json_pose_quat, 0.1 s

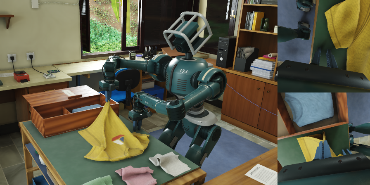R 461 -215 183, 1 -11 -99, -100 1 -1, 2. L 348 -66 25, 0 -9 -100, 100 -1 0, 20. Base. Camera 1235 1148 764, -56 -76 -32, -81 58 3
{"right": {"position": [0.461, -0.215, 0.183], "rotation": [0.034, 0.703, -0.709, 0.043], "gripper": 0.002}, "left": {"position": [0.348, -0.066, 0.025], "rotation": [0.035, 0.710, 0.703, -0.032], "gripper": 0.020}, "base": [0.000, 0.000, 0.000]}

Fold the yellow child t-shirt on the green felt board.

{"right": {"position": [0.462, -0.212, 0.214], "rotation": [0.028, 0.702, -0.710, 0.048], "gripper": 0.000}, "left": {"position": [0.342, -0.065, 0.010], "rotation": [0.036, 0.710, 0.702, -0.035], "gripper": 0.021}}
